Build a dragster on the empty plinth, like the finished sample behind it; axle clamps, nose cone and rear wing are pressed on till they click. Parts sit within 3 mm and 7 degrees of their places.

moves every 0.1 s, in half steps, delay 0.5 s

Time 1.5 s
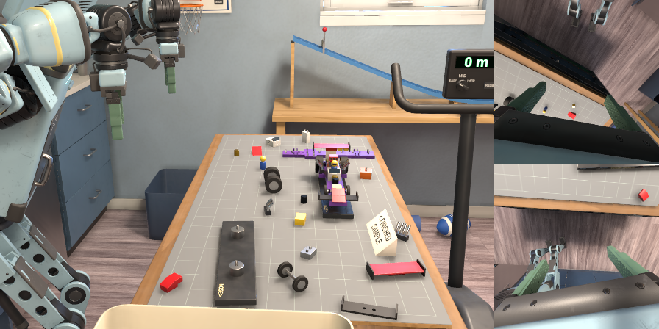C520 R428577511500600499521499402110e373536459 L441577616500600500478500598110e407534684

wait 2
R499502498
R499504498502500499500
R499508496504500501500
R498510494504500501500
R500514494504500501500
R501516496506498500500
R499520498506496500500
R500522500506496500500e501534489
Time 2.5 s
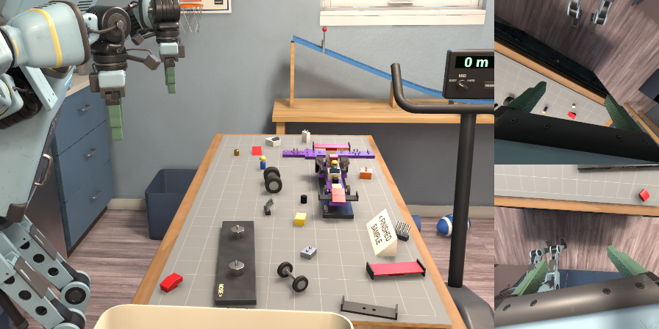C520 R427578511500600501521501402110e373538459 L441577616500600500478500598110e407534684

R501524502509496501500e505540490
R502526506509494501500e507544489
R503528510509490501500e512544492
R505528515509488501500e517544494
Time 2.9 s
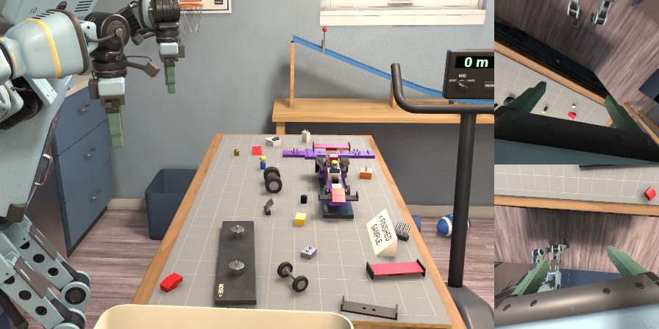C520 R428581510500600505522505403110e372542457 L441577616500600500478500598110e407534684

R506528519506486500500e522542497
R506528525506486500500e530542501
R507524529506484500500e534540502
R508524531504482499500e537534505
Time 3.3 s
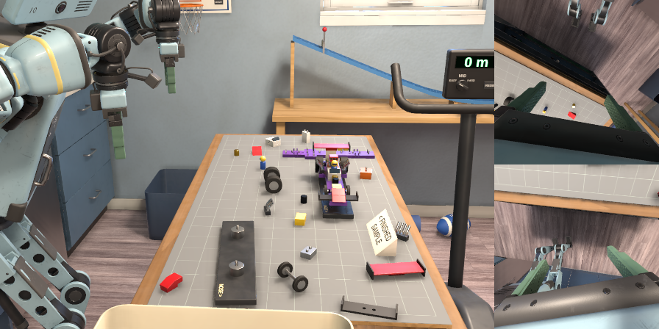C520 R428587511498599512527512405110e374552455 L441577616500600500478500598110e407534684

R508520533501480497500
R507518535499478498500
R509516535497478499500e546518513
R509514535497478497500e543508516 Le497494499
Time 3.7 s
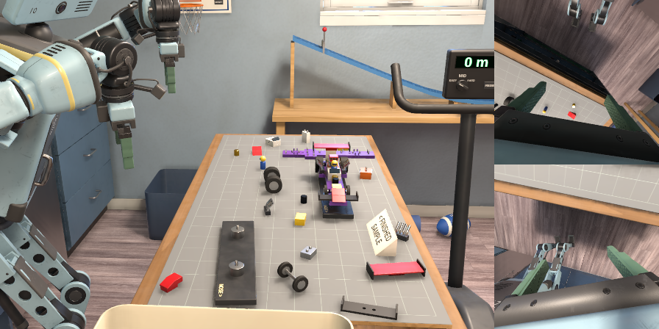C520 R429592515497599517536517408110e378559454 L441577616500600500478500598110e407534684

R508510533496478495500e540502514
R508508531494480496500e540498514
R507504527492482496500e538492515
R507502523492482496500e535488516
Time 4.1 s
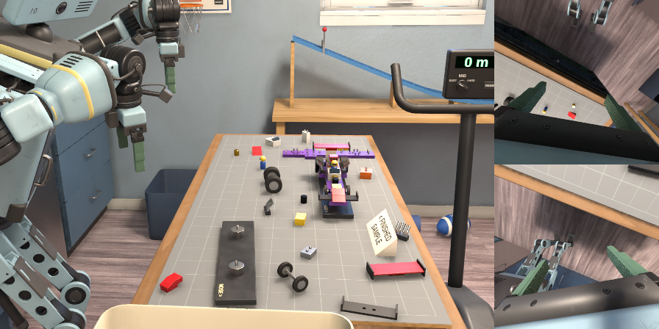C520 R431597522495599516550516415110e386565456 L441577616500600500478500598110e407534684

R506504519492484496500e531488517
R505502515491486497500e528488514
R504500513491488497500e523484512
R503500510492490496500e519486513
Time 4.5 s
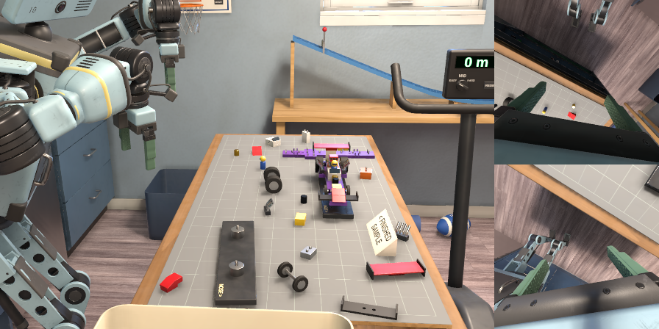C520 R433599529496599512563512423110e395566460 L441577616500600500478500598110e407534684

R504500507494490496500e514488510
R504500505495492497500e510490505
hold
R501500502497498499500
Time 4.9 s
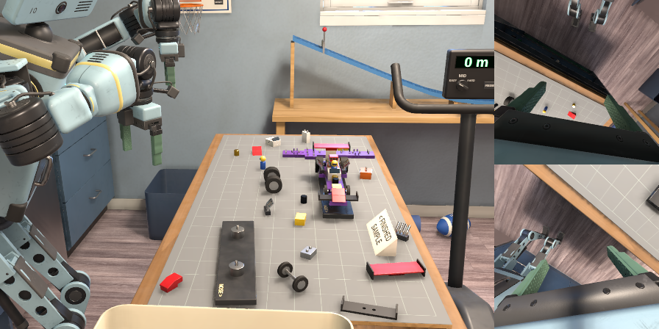C520 R434599533497600505572505430110e402564463 L441577616500600500478500598110e407534684

hold
hold
hold
B501499499
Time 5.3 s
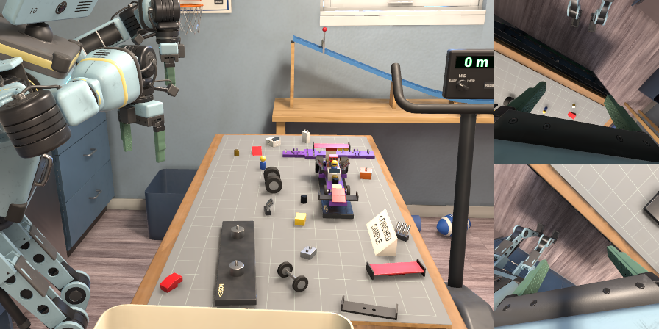C520 R435599534500600501576501435110e405561465 L441577616500600500478500598110e407534684

B503495497
B506490493
B510485489
B513480485
B516475482
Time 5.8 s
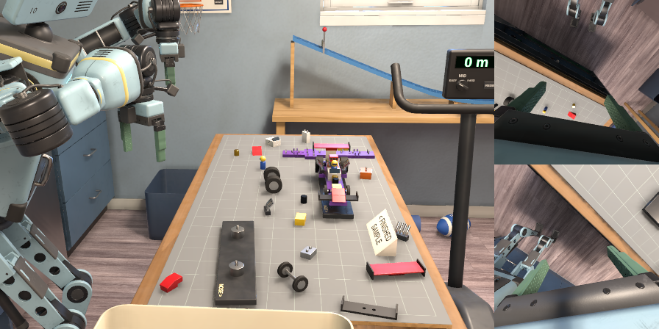C520 R435599534500600500576500436110e406561466 L441577616500600500478500598110e407534684

B518471479
B520468476
B522466474
B523464473
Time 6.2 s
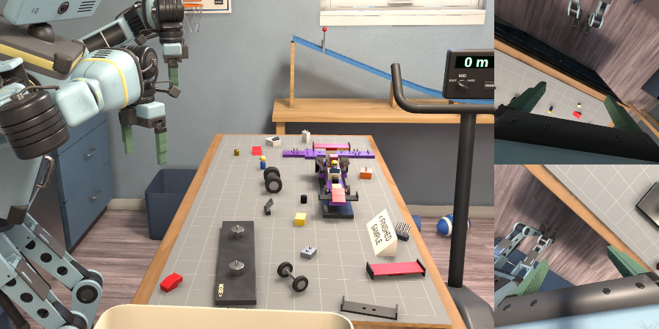C520 R437599528500600500575500434110e407561461 L445576609500600500481500598110e412534680

B523463473
B524462473
B524462473
B522464474
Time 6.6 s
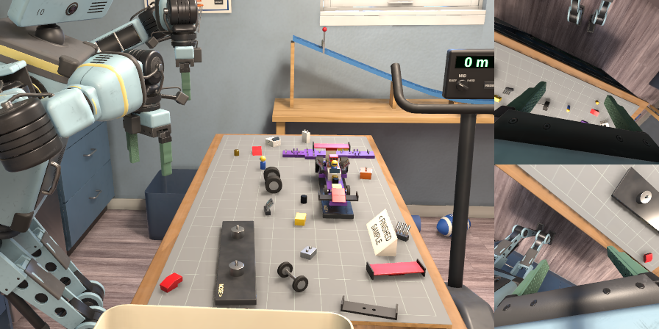C520 R443599510500600500570500429110e408561447 L457577591500600500487500599110e426534664

B521467475
B519470478
B517473480
B515477483
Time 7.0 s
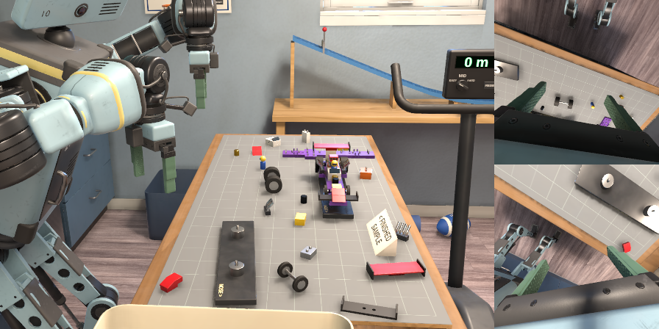C520 R449599488500600500564500423110e409561427 L469577567500600500495500600110e445534643

B512481486
B509486490
B505491494
hold
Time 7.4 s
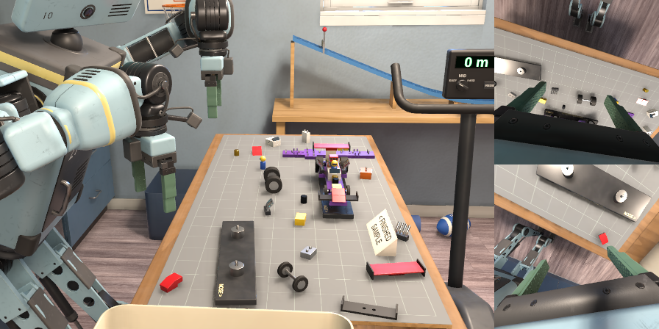C520 R453599468500600500559500419110e408561410 L478577545500600500502500600110e460534622

B501499499
hold
B501498498
B502497497
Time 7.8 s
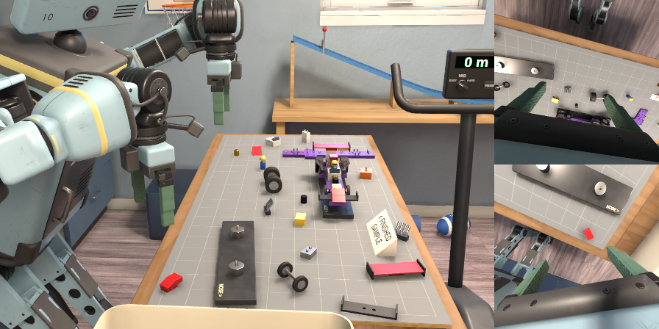C520 R454599456500600500555500417110e407561399 L483577533500600500506500600110e469534608

B503496497
B503495497
B504494496
B504494495
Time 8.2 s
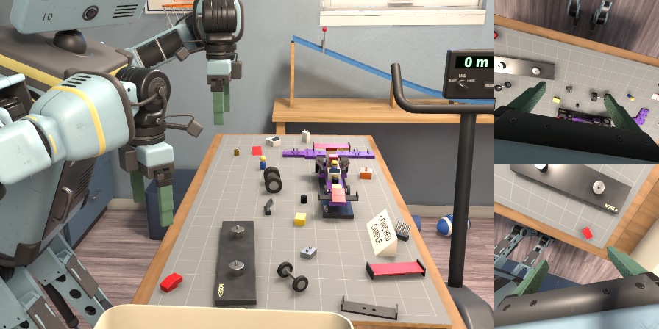C520 R454599456500600500555500417110e407561398 L483577533500600500507500600110e469534608

B505493495
B505493495
B505492494
B505492494
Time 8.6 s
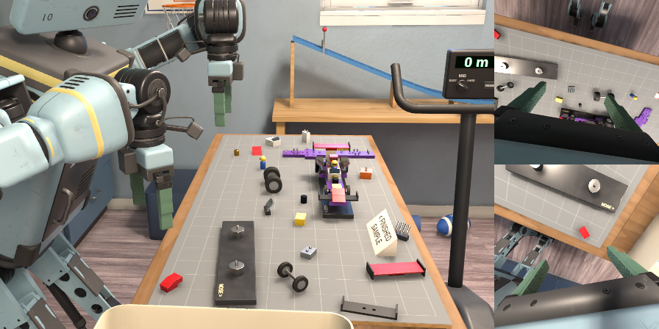C520 R454599453500600500554500416110e406561396 L484577529500600500508500600110e471534604

B505492494
B506491494
B506491493
B506491493
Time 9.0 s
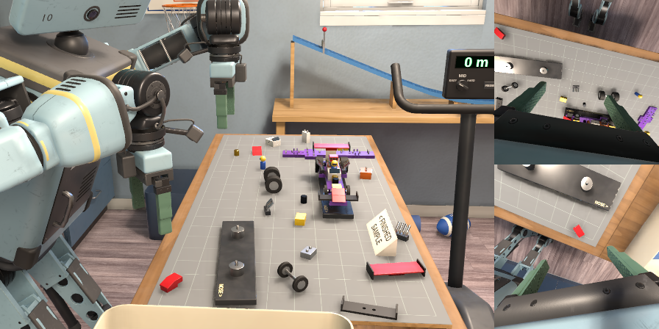C520 R455599449500600500553500415110e406561392 L486577524500600500509500600110e474534599

B506491493
B506491494
B506491494
B505492494
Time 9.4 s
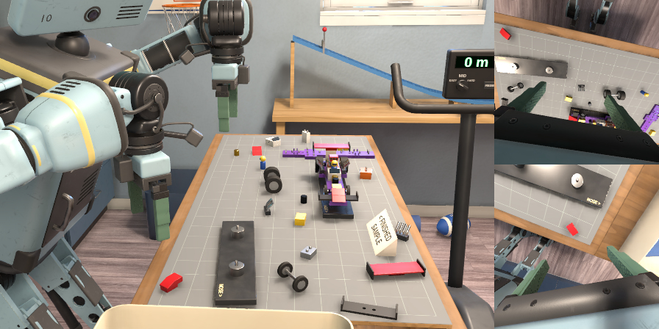C520 R455599444500600500551500414110e405561389 L487577519500600500511500599110e476534595

B505492494
B505492494
B505493494
B504493495
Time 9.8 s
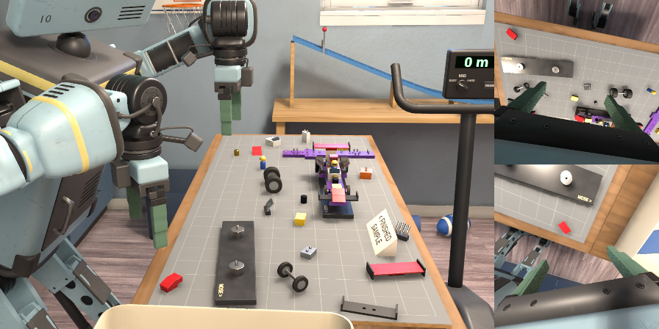C520 R455599438500600500550500413110e404561384 L489577512500600500513500599110e480534589

B504494496
B504495496
B503496496
B502496497
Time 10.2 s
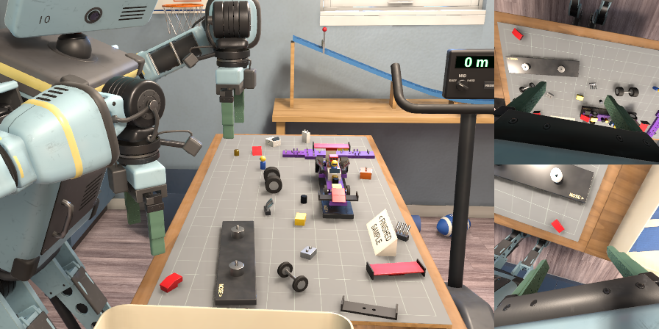C520 R455599433500600500548500412110e404561380 L490577507500600500515500599110e483534583

B502497498
B502498499
hold
B500499499
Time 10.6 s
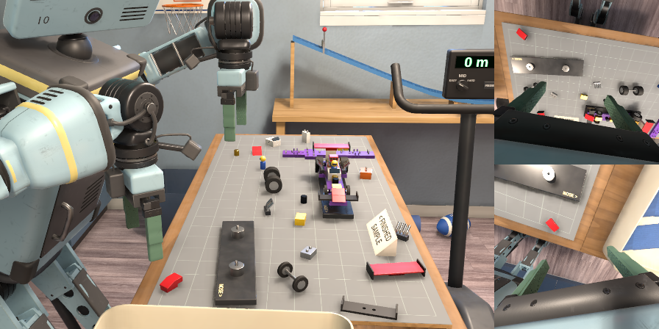C520 R455599429500600500547500412110e403561376 L491577502500600500516500599110e485534579

hold
B500499499
B501498499
B502498499
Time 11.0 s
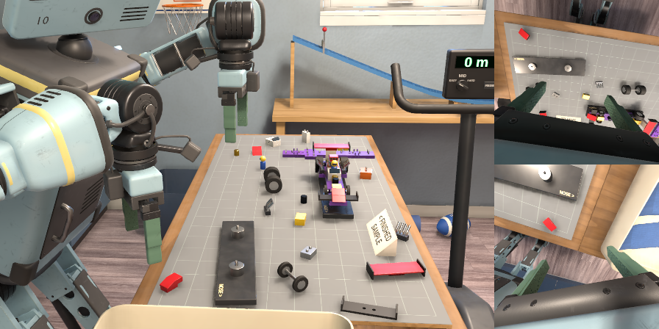C520 R455599428500600500546500411110e403561375 L492577501500600500517500599110e486534577

B502498498
B502497498
B502496497
B503496497
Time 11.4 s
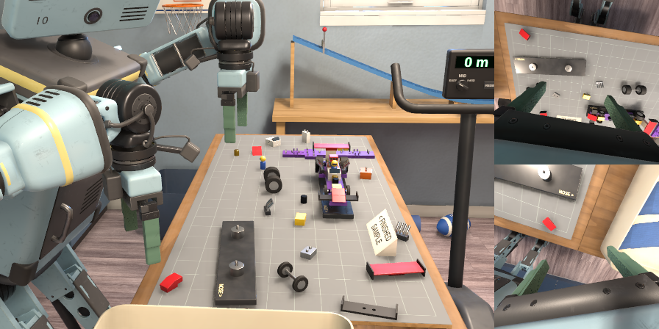C520 R455599427500600500546500411110e402561375 L491576500500600500517500599110e486534576

B503496497
B503496497
B503496497
B503496497
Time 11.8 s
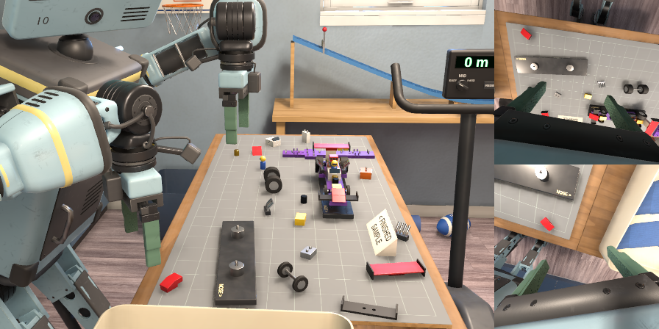C520 R455599426500600500546500411110e402561373 L492577498500600500517500598110e487534575

B502495497
B502495497
B503496497
B503497497
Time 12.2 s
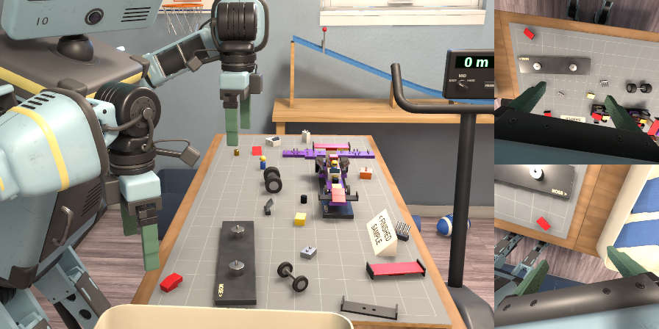C520 R455599423500600500545500411110e401561371 L493577495500600500519500598110e489534571

B502497497
B502497498
B502497498
hold
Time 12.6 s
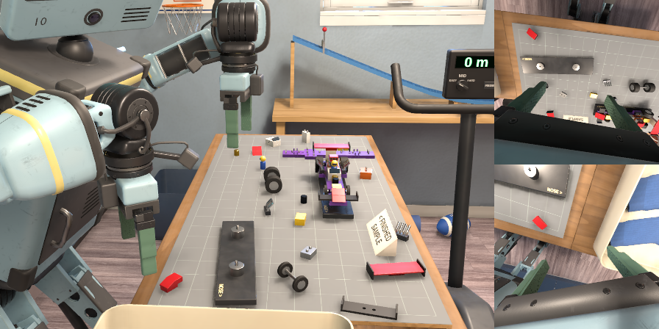C520 R455599420500600500544500410110e401561369 L493577492500600500519500598110e489534569

B501499499
hold
B502500500
B510501500
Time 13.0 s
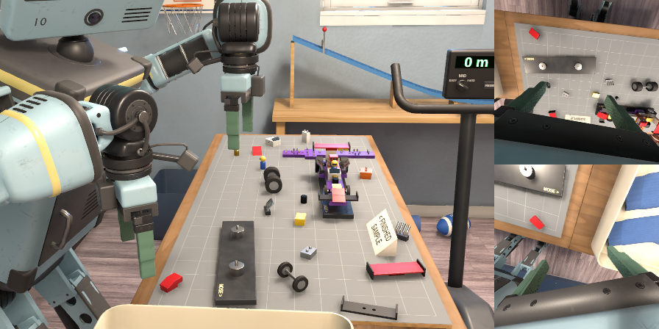C520 R455599418500600500543500410110e400561367 L494577490500600500520500598110e491534566

B522502500
B527503499
B520503500
hold
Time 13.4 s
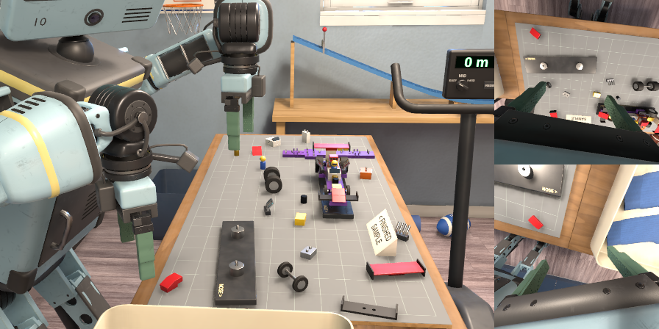C520 R455599417500600500543500410110e401561367 L494577489500600500520500598110e491534565

hold
L484494501
B492499500
B490499500
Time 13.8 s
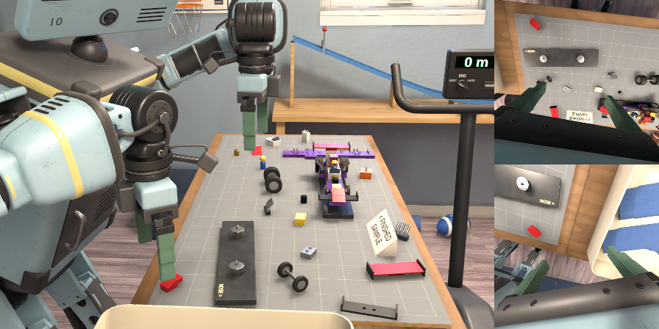C520 R464599416500600500543500410110e408561366 L504577488500600500520500598110e498534564

hold
hold
hold
hold
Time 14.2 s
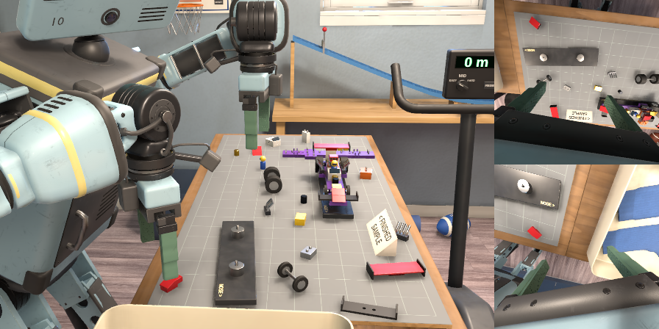C520 R463599417500600500543500410110e410561366 L502576488500600500520500598110e500534564

hold
hold
hold
hold
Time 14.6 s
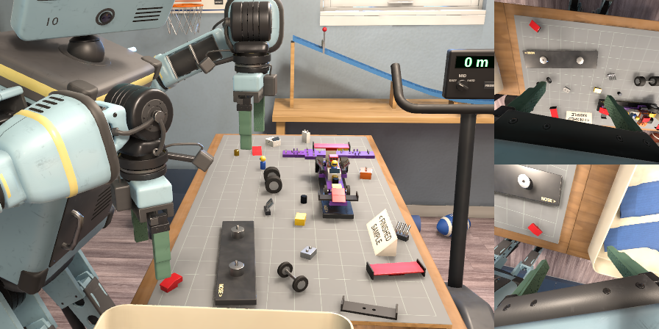C520 R461599417500600500543500410110e407561366 L500576489500600500520500598110e498534565

hold
hold
hold
hold
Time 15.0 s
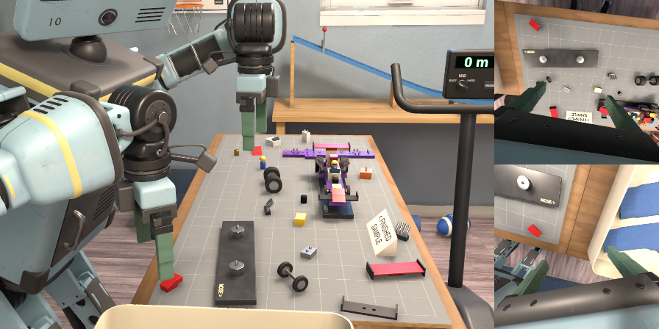C520 R462599417500600500543500410110e407561366 L501577489500600500520500598110e498534565

hold
hold
hold
B498500500
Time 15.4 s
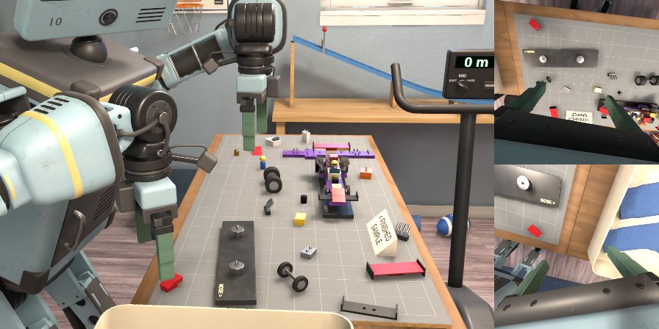C520 R462599417500600500543500410110e407561366 L501577488500600500520500598110e498534565

B496500500
B495499500
B495499500
B501500500 E501500
E514502
E540504
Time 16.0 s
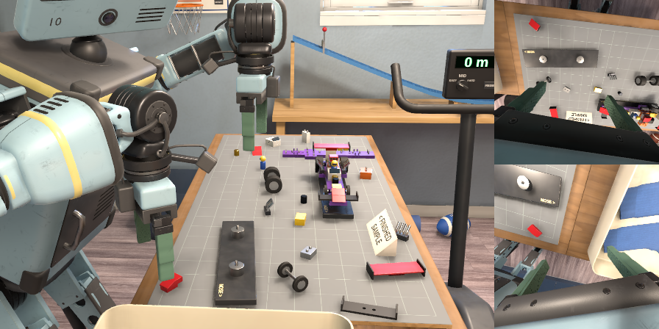C520 R462599417500600500543500410110e407561366 L501577489500600500520500598110e498534565

E574508
E606511
E630514
E641515
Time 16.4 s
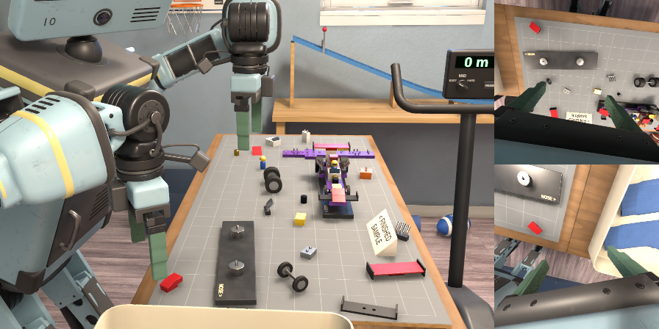C520 R460599417500600500543500410110e405561366 L499576489500600500520500598110e496534565

E638515
E622513
E594510
E558507
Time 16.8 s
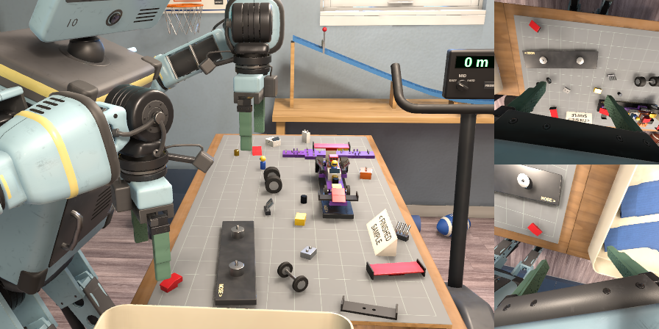C520 R461599417500600500543500410110e406561366 L500577489500600500520500598110e497534565

hold
hold
hold
hold
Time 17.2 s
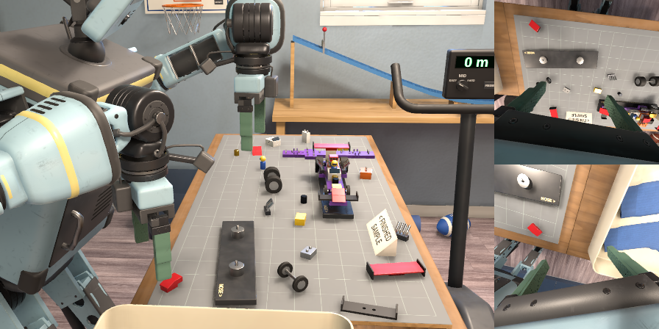C520 R461599417500600500543500410110e406561366 L500577489500600500520500598110e497534565

hold
hold
L508506520500486500460
L520512544500470500460
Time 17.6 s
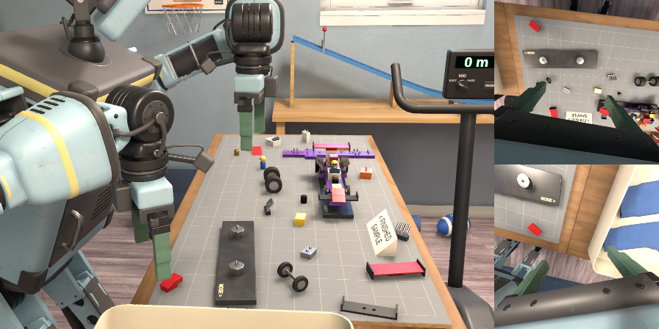C520 R461599417500600500543500410110e406561366 L500577489500600500520500598110e497534565

L531518573500452500460
L537522594500438500466
L542526604500432500500e494510599
L544526606500430500500e485506600
L544526604500428500500
L544526604500430500500
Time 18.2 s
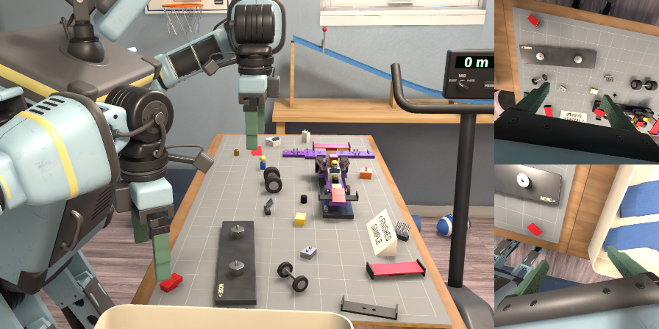C520 R461599417500600500543500410110e406561366 L503578495500600500506500600083e498535574

L544528606502430501500
L546526607502428501500
L544526604500428500500e469518572
L544526604500430500500e465518569
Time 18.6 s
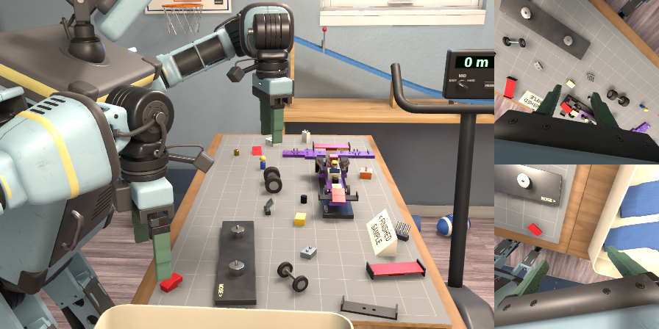C520 R461599417500600500543500410110e406561366 L511583514500600500462501592056e496536590

L544526604500430500500e466518560
L544526604500430500500
L546526607500428500500
L546526607502428501500
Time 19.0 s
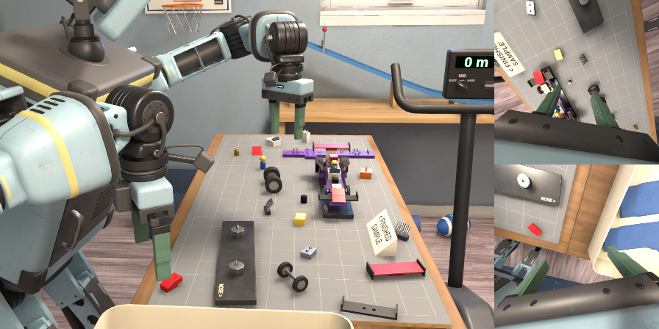C520 R461599417500600500543500410110e406560366 L520589537500600500420500560056e491541608

L544528604502430501500
L544528604501430498500
L546526605501430498500e480514523
L544524604500430500500e487506515
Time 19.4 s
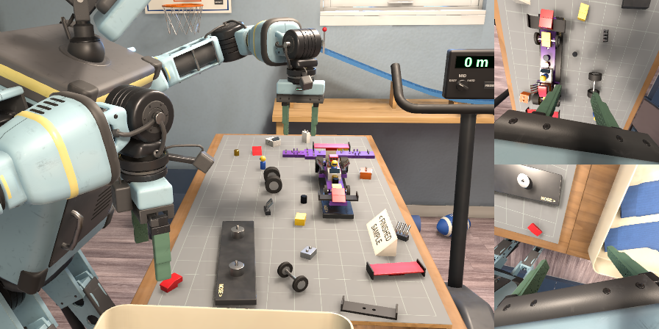C520 R461599417500600500543500410110e406561366 L530595560500600499401500511056e484546622

L543526602502430501500e493508508
L544530600503432499500
L542542593501438498500
L538552586500442500500
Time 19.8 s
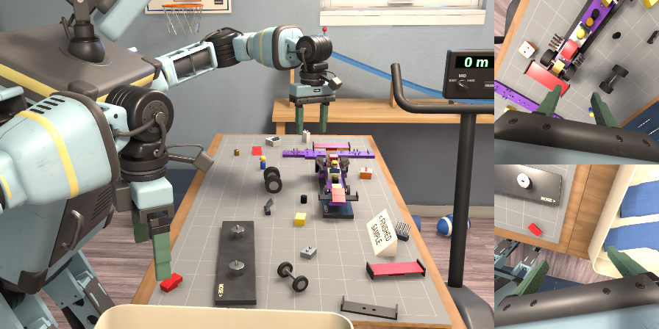C520 R461599417500600500543500410110e406561366 L539601583500600499409500458056e478551630

L536562583500444500500
L534562578503448499500
L525554559503462499500
L517542533501478498500
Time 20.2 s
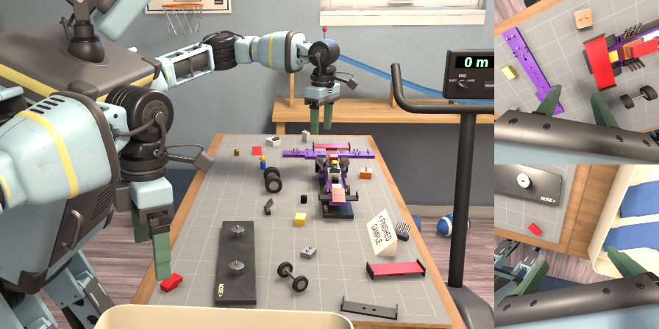C520 R461599417500600500543500410110e406561366 L549607606500600500442500418056e476553632

L508522513501490498500
L503508503
L501500498500500500500
L500500500
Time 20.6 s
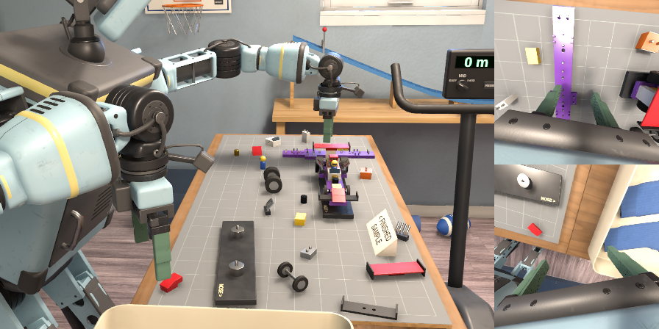C520 R461599417500600500543500410110e406561366 L556619624500600500482500402056e479559630

hold
hold
L491500503
L483500507500498500500
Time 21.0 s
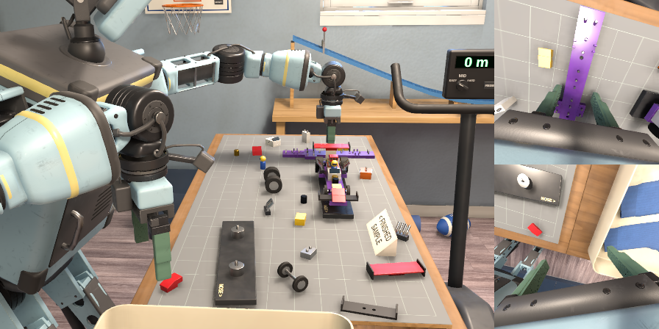C520 R461599417500600500543500410110e406561366 L558625629500600500492500400056e481561629

L485508508
L495518503
L500528500
L502530501
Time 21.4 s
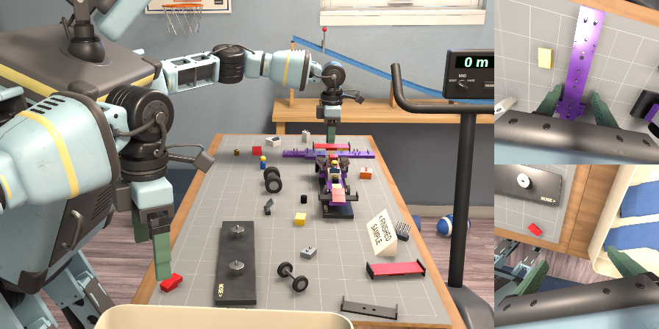C520 R461599417500600500543500410110e406561366 L558625629500600500492500400056e481561629

L500526500
L500518500
L500510500
L500506500
